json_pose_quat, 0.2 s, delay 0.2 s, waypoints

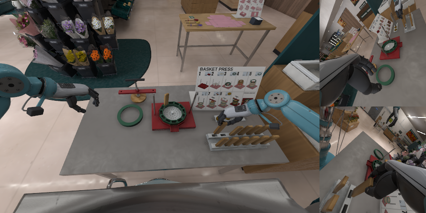R 385 -345 173, 1 2 -100, 28 96 2, 12, tips 14 29 124, 24 66 126, 6 47 122. L 417 271 312, 0 0 -100, -70 71 0, 35, tips 15 -22 124, 24 -72 125, 7 -72 125. Base. Head -3 53. Camera 112 -4 696, 60 -3 -80, -5 -100 0
{"right": {"position": [0.385, -0.345, 0.173], "rotation": [0.004, 0.142, 0.990, 0.011], "gripper": 0.012, "thumb": [0.014, 0.029, 0.124], "index": [0.024, 0.066, 0.126], "middle": [0.006, 0.047, 0.122]}, "left": {"position": [0.417, 0.271, 0.312], "rotation": [0.000, 0.381, -0.925, 0.000], "gripper": 0.035, "thumb": [0.015, -0.022, 0.124], "index": [0.024, -0.072, 0.125], "middle": [0.007, -0.072, 0.125]}, "base": [0.000, 0.000, 0.000], "head": [-0.051, 0.923]}

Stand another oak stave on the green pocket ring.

{"right": {"position": [0.408, -0.296, 0.193], "rotation": [0.005, 0.284, 0.959, 0.011], "gripper": 0.000, "thumb": [0.017, 0.042, 0.121], "index": [0.022, 0.053, 0.122]}, "left": {"rotation": [-0.001, 0.387, -0.922, 0.002], "thumb": [0.015, -0.021, 0.124], "middle": [0.006, -0.072, 0.125]}, "base": [0.000, -0.001, 0.000], "head": [-0.043, 0.923]}
